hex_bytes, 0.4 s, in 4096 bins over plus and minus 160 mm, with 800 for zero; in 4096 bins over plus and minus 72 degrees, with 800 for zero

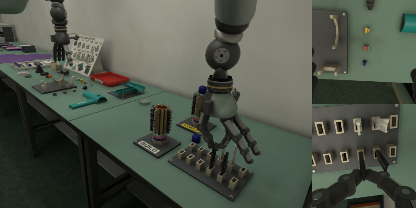R 169 297 463, 6 100 -6, 72 -8 -69, 0, tips 0 -10 145, 23 97 133, 0 7 146, -23 97 133. L -488 221 1117, 0 100 0, 71 0 -70, 126, tips 0 76 145, 23 -74 147, 0 -74 147, -23 -74 147. Base. Camera 404, 2 38 93, 100 -4 0

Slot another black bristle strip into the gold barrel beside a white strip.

81080C4AA7EF7C0ABEFFF8008157FA80079B83D80080080080079B83D800800800800800800000800800800800800800800800800800800800800800800
